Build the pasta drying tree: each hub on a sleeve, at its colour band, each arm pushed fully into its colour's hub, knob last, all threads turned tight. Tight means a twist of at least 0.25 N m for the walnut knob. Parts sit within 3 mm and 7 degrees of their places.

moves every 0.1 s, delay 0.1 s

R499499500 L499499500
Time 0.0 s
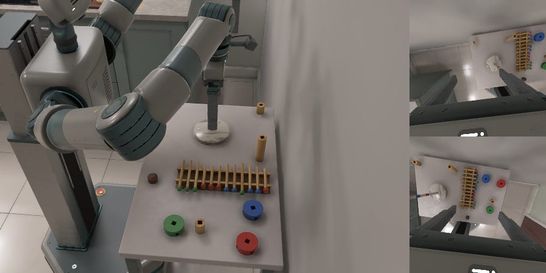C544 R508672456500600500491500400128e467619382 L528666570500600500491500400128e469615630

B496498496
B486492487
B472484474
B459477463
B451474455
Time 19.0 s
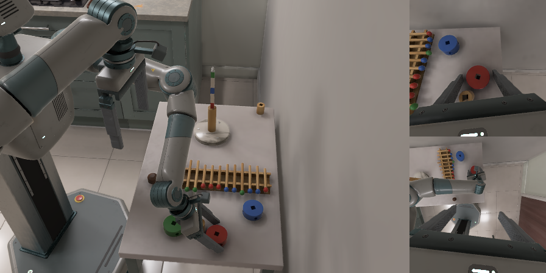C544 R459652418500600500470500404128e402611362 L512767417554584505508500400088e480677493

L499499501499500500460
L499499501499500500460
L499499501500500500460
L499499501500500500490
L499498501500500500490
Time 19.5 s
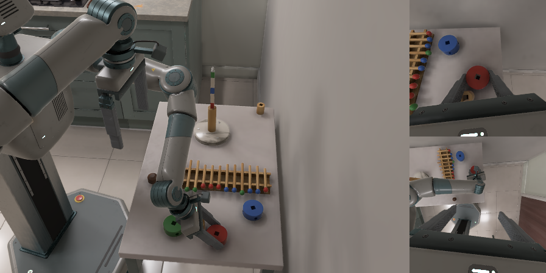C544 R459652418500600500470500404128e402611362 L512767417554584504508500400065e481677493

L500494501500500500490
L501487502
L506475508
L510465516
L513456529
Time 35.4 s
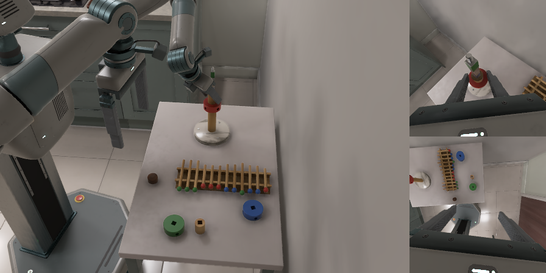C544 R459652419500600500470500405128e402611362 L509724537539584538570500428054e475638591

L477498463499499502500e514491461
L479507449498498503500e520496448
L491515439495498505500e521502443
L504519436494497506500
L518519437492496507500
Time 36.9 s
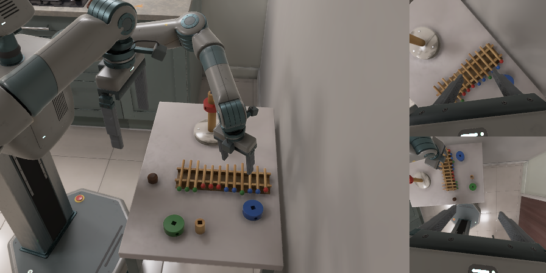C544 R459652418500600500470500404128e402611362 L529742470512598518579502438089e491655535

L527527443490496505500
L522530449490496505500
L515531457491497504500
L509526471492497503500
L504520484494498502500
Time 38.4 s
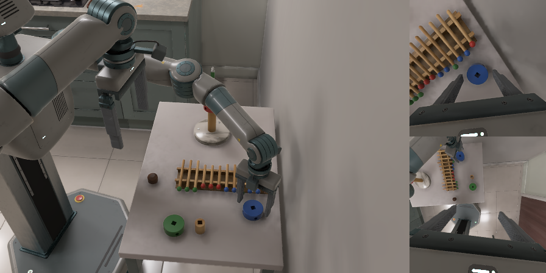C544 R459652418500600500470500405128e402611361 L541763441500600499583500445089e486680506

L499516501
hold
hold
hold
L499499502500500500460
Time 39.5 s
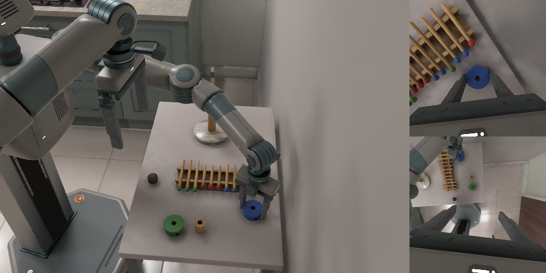C544 R459652418500600500470500404128e402611361 L541769441499600500583500445066e486684504

L497475508
L494465515
L490456526
L485453536499501500500
L482453544500503500500
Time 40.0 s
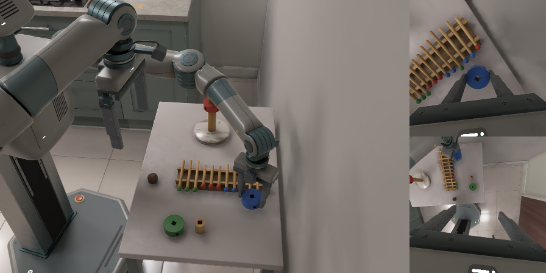C544 R459652418500600500470500404128e402611361 L539756447500600500583500444066e489676513

L481454548500504501500
L480456550500504501500e504467557
L480457551500504501500
L480458551500505501500
L481459551500505501500
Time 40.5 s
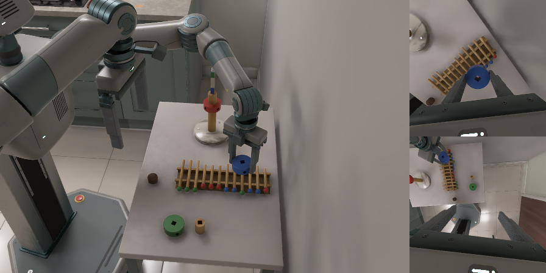C544 R459652418500600500470500404128e402611361 L531737467501600499580499440066e492660541

L482458551501505501500
L482458551501504501500
L482457550501504501500
L482456550500504501500
L483455549500505501500e483480544
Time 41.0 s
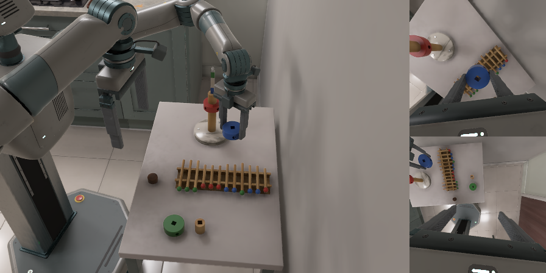C544 R459652419500600500470500404128e402611361 L524720489501600499576499435066e488649565

L484454549500505501500e481480542
L484454548501505501500
L485453547501504501500
L485453547501504500500
L485454548500504500500
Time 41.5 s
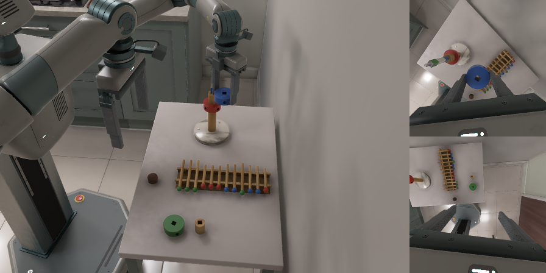C544 R459652419500600500470500405128e402611361 L517700510500600499571499430066e480641585

L485458551500505500500
L484465552501505501500
L484480550501505501500e478501535
L485494544501504501500e480505532
L488506531500503500500
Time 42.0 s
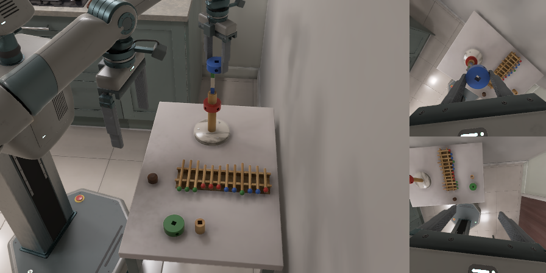C544 R459652419500600500470500404128e402611361 L511686532500600499566499425066e469638602

L492509517500503500500
L496507506
L498503501
hold
hold
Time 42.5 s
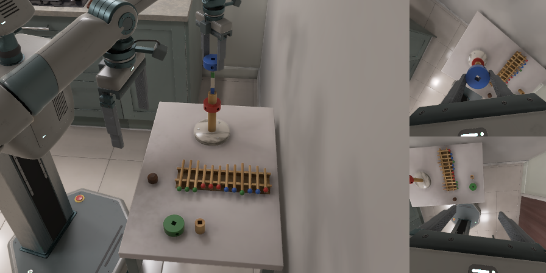C544 R459652419500600500470500405128e402611361 L509689538500600499563499423066e465641609

hold
L499503499501499500500
L500507498
L499512497
L499513498
L499514499
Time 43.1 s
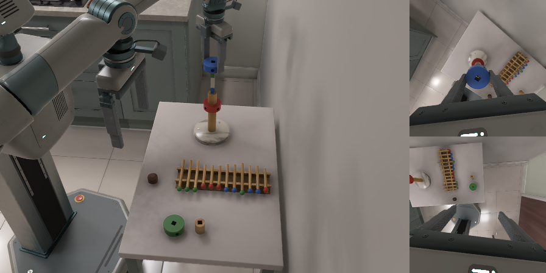C544 R459652419500600500470500404128e402611361 L509692538500600500564500423066e466642609

L499515500
L499522500
L499532500
L499539500
L499543500e503516503
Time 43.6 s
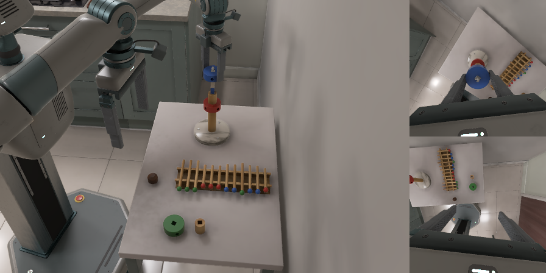C544 R459652419500600500470500405128e402611361 L509700537500600500564500423066e466646610

L499539500
L499531500
L499521500
L499514500500500500522
hold
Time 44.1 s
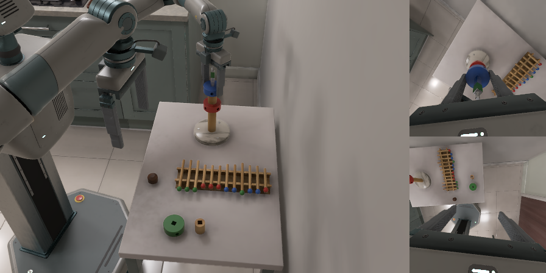C544 R459652419500600500470500404128e402611361 L509717537500600500564500423066e467652612

hold
hold
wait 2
L499494500
L498487499500501500500
L495476496
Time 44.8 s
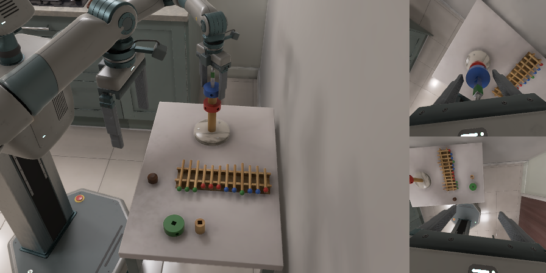C544 R459652419500600500470500404128e402611361 L509717538500600500564500423088e467653612

L489470490
L480474478e505483487
L473484465e510483480
L471498452500499500500e517486471
L474509444e523490462
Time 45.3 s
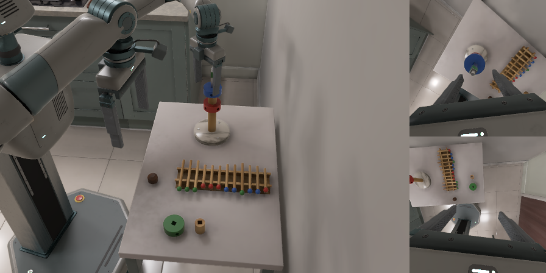C544 R459652419500600500470500405128e402611361 L503708531500600500563500423088e468648608

L479517439
L484521438500499500466
L489523438
L494524438499499500500e526501442
L497524438499499500500
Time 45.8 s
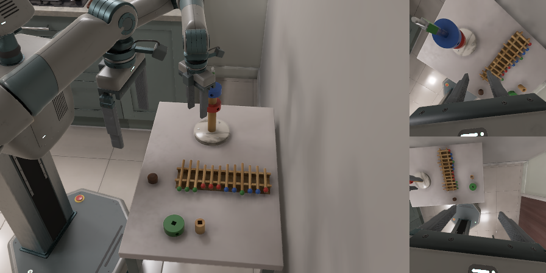C544 R459652419500600500470500405128e402611362 L495716503500600501564501424054e479645589

L500524438
L501524437499499500500
L502524437
L503524438
L504524438499499499500e510515437
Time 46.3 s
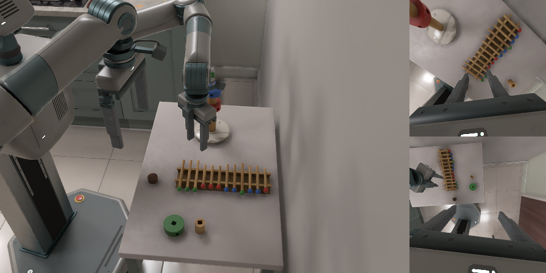C544 R459652418500600500470500404128e402611362 L495727476499600501566501425054e488648562

L505524438e506514436
L505524439
L504525439499499499500
L504526440
L502528441500499499500
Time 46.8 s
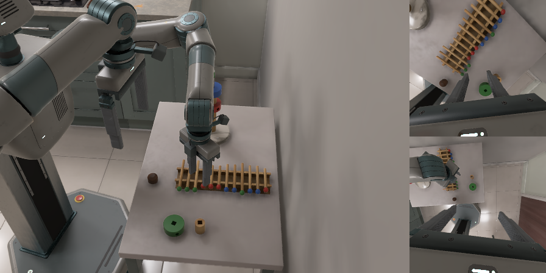C544 R459652418500600500470500405128e402611361 L497738449499600500567501425054e491654535

L501530443
L499531451499499499500
L499531462499499499500
L499526477
L500519489
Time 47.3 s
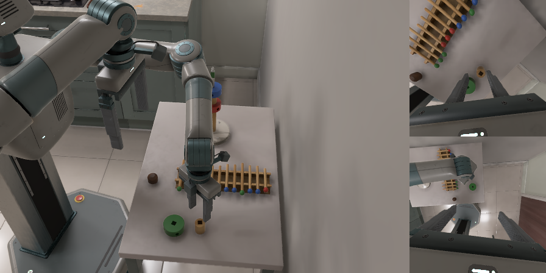C544 R459652418500600500470500405128e402611361 L497751428499600501568501426054e488665510

L499510497
hold
hold
L500499501
hold
L500500501
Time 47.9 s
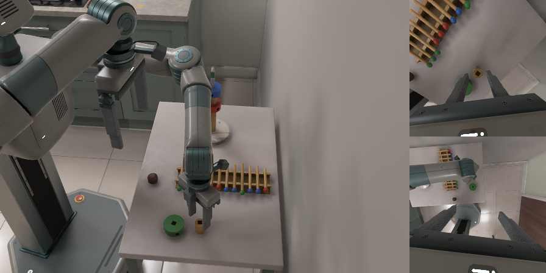C544 R459652418500600500470500404128e402611361 L497756425500600500568500426054e487669507

L500503501
L501509501
L500518501499499500500
L500524501
L499523502
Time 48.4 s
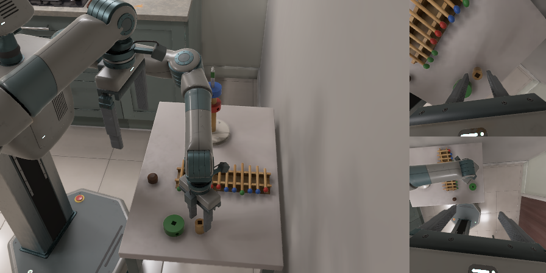C544 R459652418500600500470500405128e402611361 L498760424500600500568500427054e487671507

L499517502500500500500
L499509501
hold
hold
L499499501500500500460
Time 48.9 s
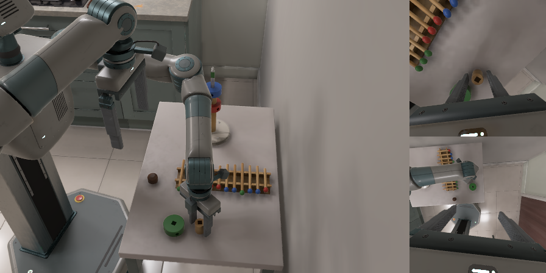C544 R459652418500600500470500404128e402611361 L498766425500600500568500427054e487676506

L499499501500500500460
L499499501500500500460
L499499501500500500490
L499498501500500500490
L499493501500500500490
L500486503
L501474511e503481511
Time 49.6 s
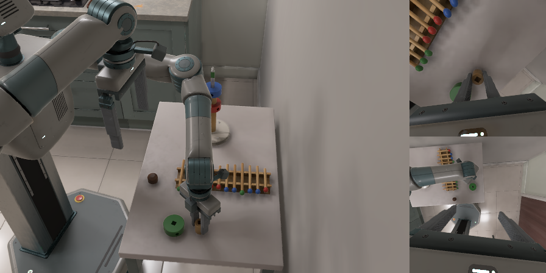C544 R459652418500600500470500404128e402611361 L498766424500600500568500427031e486675506

L502465522500501500500
L503458537
L503454547500502501500
L504454554
L505456556500502501500
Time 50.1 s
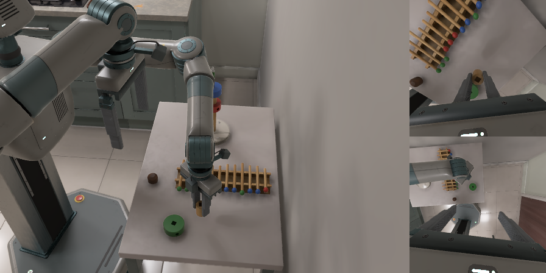C544 R459652418500600500470500404128e402611362 L499751435500600500567500426031e489664518

L505457557
L504457558501502500500
L504457558
L505458558501502501500e495476555
L505458558
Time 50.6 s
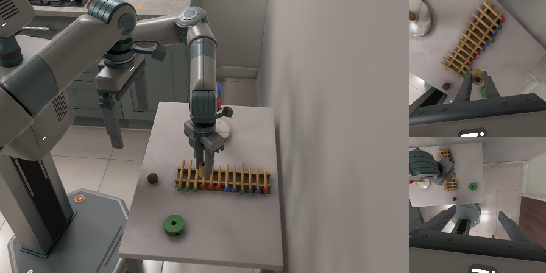C544 R459652418500600500470500405128e402611362 L501733459500600499565499424031e491652543

L505458558501502501500
L504458557
L504457557501502500500
L504456556500502500500
L504456556500502500500e481485547
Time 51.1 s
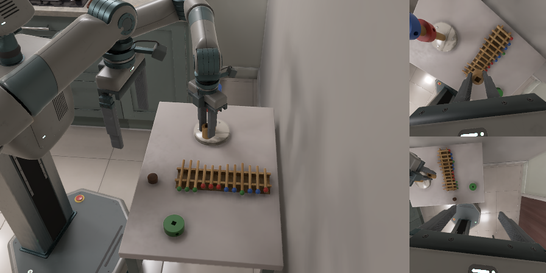C544 R459652418500600500470500404128e402611361 L503715484500600500564500423031e486643567

L504456555
L504455555501502500500
L504456555
L505457556501502500500
L504460558e478494536
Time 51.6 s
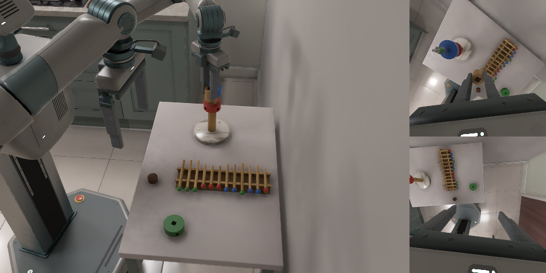C544 R459652419500600500470500404128e402611361 L506695508500600499561499421031e477638588

L504465559501502500500e478496535
L504478557e480502533
L504492550501502500500e484510530
L503505536e490512521
L502510520
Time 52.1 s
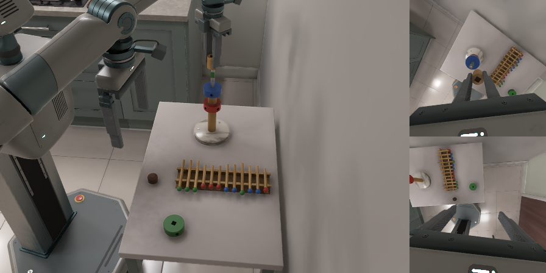C544 R459652419500600500470500404128e402611361 L508683533500600499559500419031e467638604

L500509508
hold
hold
hold
L498502498500501500500
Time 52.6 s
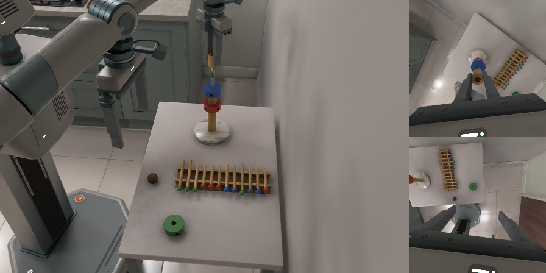C544 R459652419500600500470500405128e402611361 L509686538500600500559500419031e466641608

L498507497
L499512497
L499514498500500499500
L499516500
L498518500
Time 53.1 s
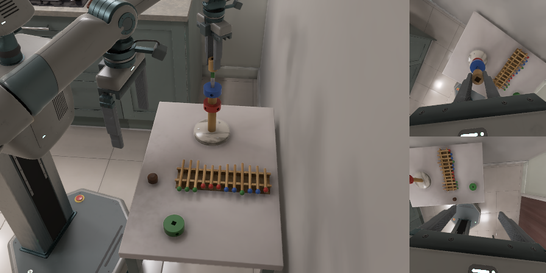C544 R459652419500600500470500404128e402611361 L509691537500600500558500418031e466642608

L498525500
L499533499
L499534500e502513503
L499531499
L499522499
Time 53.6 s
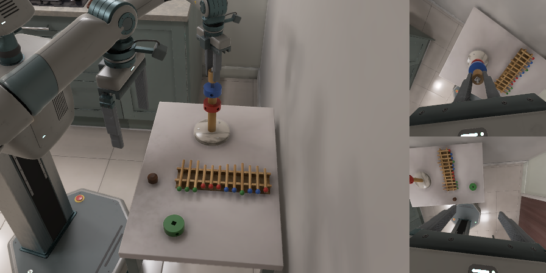C544 R459652419500600500470500405128e402611361 L509703537500600500558500418031e467648610

L499515499500500500523
L499507500
hold
hold
hold
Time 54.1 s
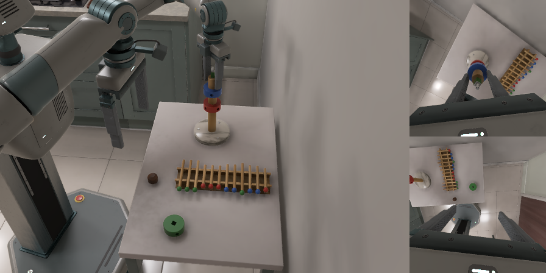C544 R459652419500600500470500405128e402611361 L509709537500600500558500418054e467650611

hold
L499493499
L498487499
L496475497
L491468494
L482470485
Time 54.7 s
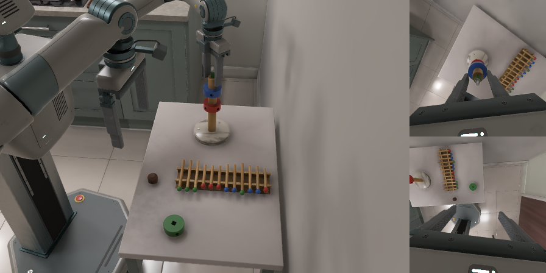C544 R459652419500600500470500404128e402611361 L508704537500600500558500418054e467649611

L474480475e504484488
L467497463e509485481
L466511455
L467523449
L471529447499499501535
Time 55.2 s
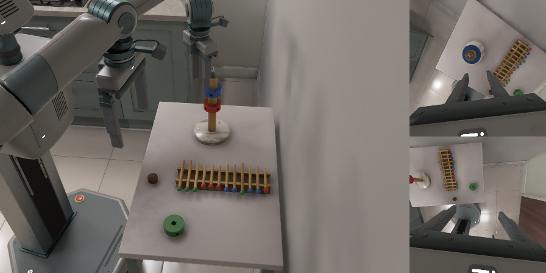C544 R459652419500600500470500405128e402611361 L497700524501600501558500419054e469642605

L476531446
L479532446e525501454
L483532445
L486532444
L489531442
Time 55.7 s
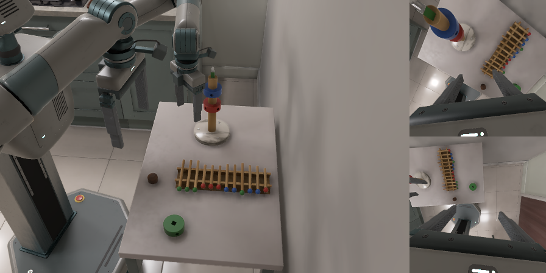C544 R459652419500600500470500404128e402611361 L487714500500600500559500419089e479642587

L491531442499499500500
L493530441e518511439
L494529441e515512438
L495528441e512514438
L495528441e509516438
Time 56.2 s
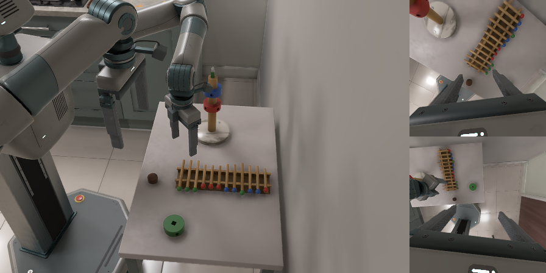C544 R459652418500600500470500404128e402611361 L484728474500600500560501420089e488646561

L495528441
L494528441
L493528441499499499500
L492529442
L490531444
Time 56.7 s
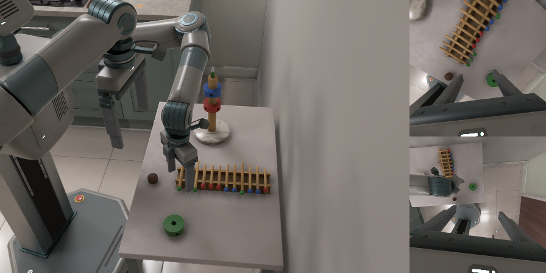C544 R459652418500600500470500404128e402611361 L482739451499600500560501420089e491654533

L488533447
L487535456
L488534466499499500500e491523462
L492527480e494519476
L496519490e497514488
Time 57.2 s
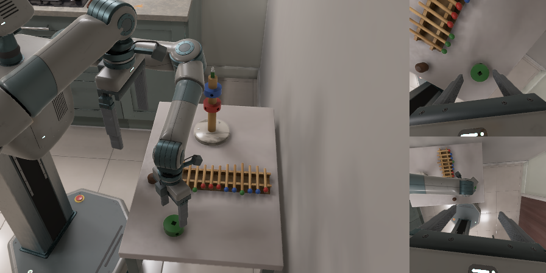C544 R459652418500600500470500404128e402611361 L477754429500600501560501420089e488665511

L498510498e499508495
Le500504499
L499500501
hold
hold
hold
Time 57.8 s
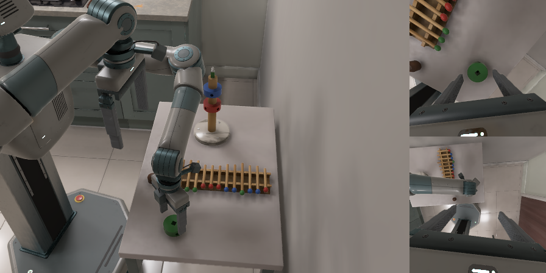C544 R459652418500600500470500404128e402611361 L476760426500600500561500421089e487668507

hold
L500499502
L500499503
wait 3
L500503501
L501508501
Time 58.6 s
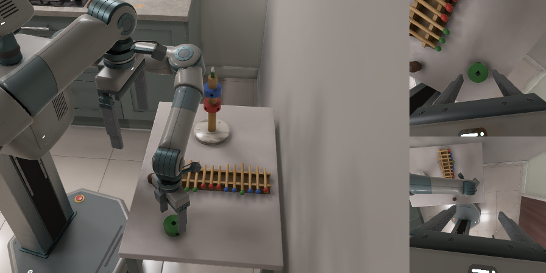C544 R459652418500600500470500404128e402611361 L477760427500600500561500421089e487668508

L500516501
L500521501
L499521501
L499516502500500499500
hold
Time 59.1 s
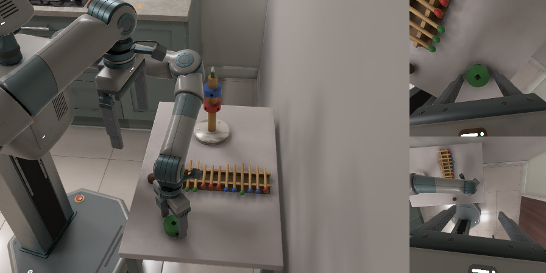C544 R459652418500600500470500404128e402611361 L477767427499600500561500421089e487672507

L499502501
hold
L500499501500500500460
L500499501500500500460
L500499501500500500460
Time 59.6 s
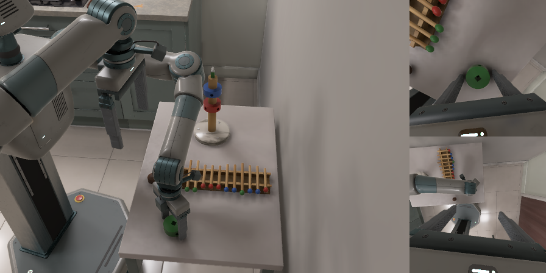C544 R459652418500600500470500404128e402611361 L477769427500600500561500421071e487673507

L499499501500500500490
L499498501500500500490
L499493501500500500490
L500486503
L503474511500499500500
L505464522500498500500
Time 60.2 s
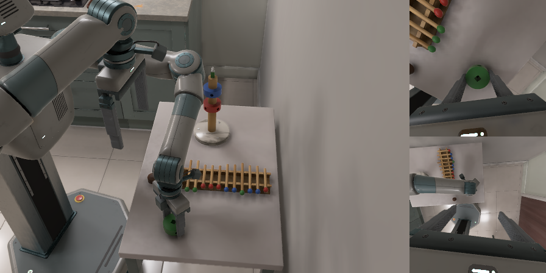C544 R459652418500600500470500404128e402611361 L477766427500600500561500421065e487673507

L509456535500497500500
L511454545500496500500
L514454551500496501500
L515455555500495501500
L515456556501495501500e503472558
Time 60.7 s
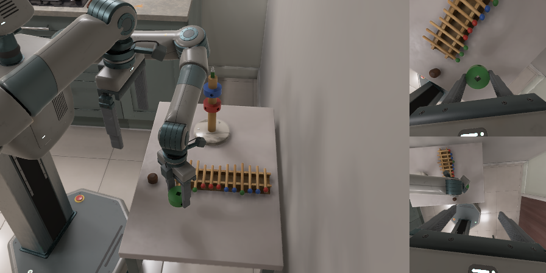C544 R459652418500600500470500404128e402611361 L482748443500600499565499424065e490661523

L515457557501495500500e499471556
L515458556501496500500
L515458556501496500500
L515458556501495501500
L515457556500495500500
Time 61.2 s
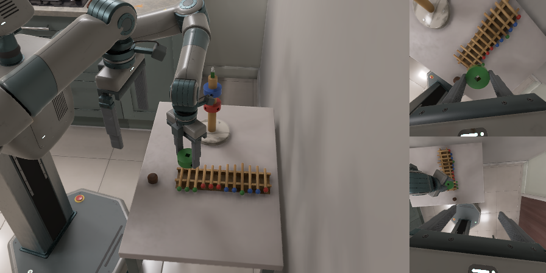C544 R459652418500600500470500405128e402611361 L489729468500600500570499428065e490649549

L515457556500495500500
L515457556501496500500e483482554
L515457556501495500500
L514457555501495500500
L514457555501495500500
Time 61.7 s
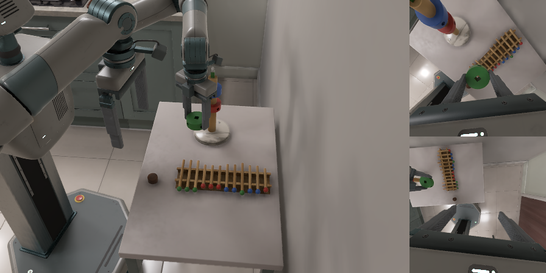C544 R459652419500600500470500404128e402611361 L495713489500600499574499433065e484641574

L514456554501496500500
L515456554501496500500e478490538
L515457554501495500500
L515459556500495500500
L515464557500495500500
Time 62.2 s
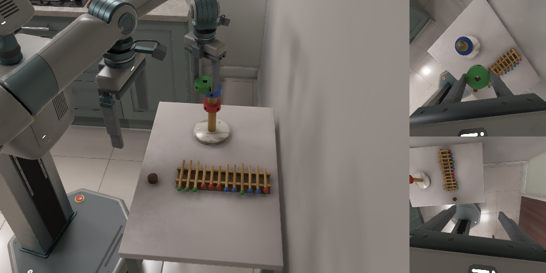C544 R459652419500600500470500404128e402611361 L502693516500600500579500439065e474637593

L515477555501495500500
L513492550501496500500e485507526
L509505535501496500500
L505510520
L501508508
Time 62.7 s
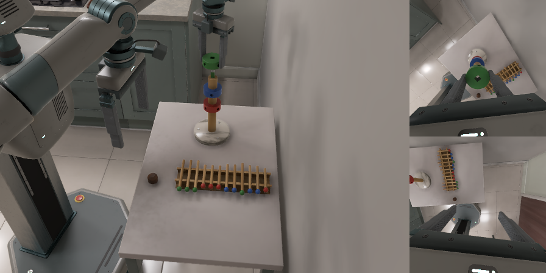C544 R459652419500600500470500404128e402611361 L508687537500600499583500444065e466639607

hold
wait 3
L499499499
hold
L499499497
hold
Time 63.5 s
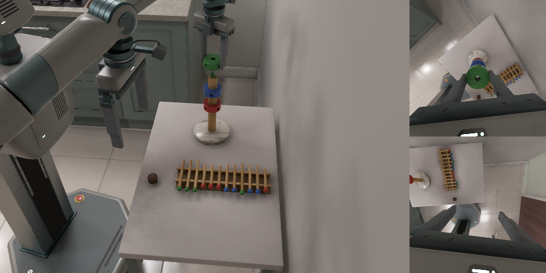C544 R459652419500600500470500404128e402611361 L509689538500600500583500445065e465640609

hold
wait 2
L498502500500499500500
L498507500
L499511500500499499500
L499514500
